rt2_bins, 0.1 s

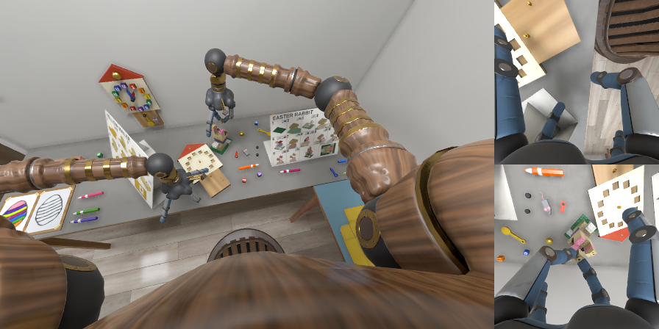R 730 7 242, 3 6 -100, 62 78 6, 11, tips 0 -14 179, 115 0 177, 0 16 178, -116 0 177. L 413 222 103, 0 0 -100, -68 -73 0, 80, tips 0 49 179, 143 0 160, 0 -50 179, -146 0 158. Base. Camera 103 -9 857, 48 -9 -87, -18 -98 0

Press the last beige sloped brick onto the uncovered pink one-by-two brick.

0 128 131 121 128 128 128 255 128 128 128 128 128 128 128 128 128 128 128 128 128 128 128 128 128 128 152 128 128 128 128 128 128 128 128 128 128 128 128 128 128 128
